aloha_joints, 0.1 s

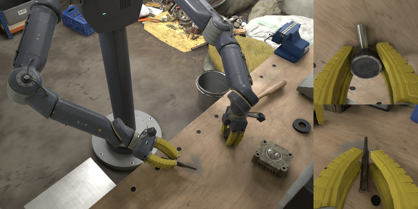R joints 77 36 -111 85 -42 -17 -43, 776 -113 923, 72 61 -34, 64 -76 -1, 12. L joints 75 10 -77 40 -140 103 63, 781 146 888, 0 0 -100, 91 -41 0, 39. Camera 1182 -435 1824, -57 34 -75, 51 86 0
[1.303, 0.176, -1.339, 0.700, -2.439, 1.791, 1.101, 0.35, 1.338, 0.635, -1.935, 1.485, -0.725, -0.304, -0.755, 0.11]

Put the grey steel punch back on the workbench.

[1.296, 0.171, -1.338, 0.694, -2.439, 1.783, 1.104, 0.27, 1.417, 0.601, -2.062, 1.449, -0.453, -0.459, -0.779, 0.00]
